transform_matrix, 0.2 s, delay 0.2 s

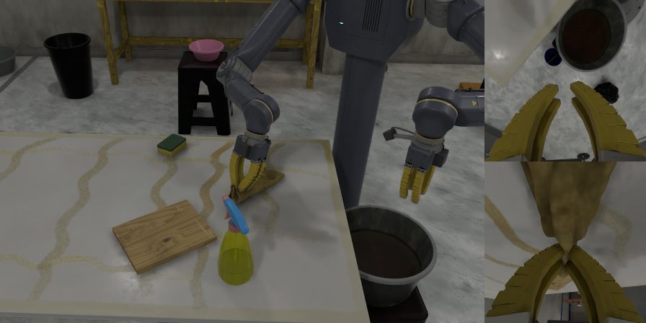R 672 -38 51, 37 -2 -93, 1 100 -1, 2. L 550 420 188, 0 0 -100, -100 0 0, 21. Camera 1504 650 902, -63 -52 -57, -64 77 0
right matrix: -0.928 0.009 0.373 0.672 0.003 1.000 -0.016 -0.038 -0.373 -0.014 -0.928 0.051; gripper: 0.002
left matrix: -0.002 -1.000 -0.005 0.550 -1.000 0.002 0.004 0.420 -0.004 0.005 -1.000 0.188; gripper: 0.021

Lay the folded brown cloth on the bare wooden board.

right matrix: -0.861 0.187 0.473 0.741 0.168 0.982 -0.082 -0.063 -0.480 0.009 -0.877 0.056; gripper: 0.001
left gripper: 0.020
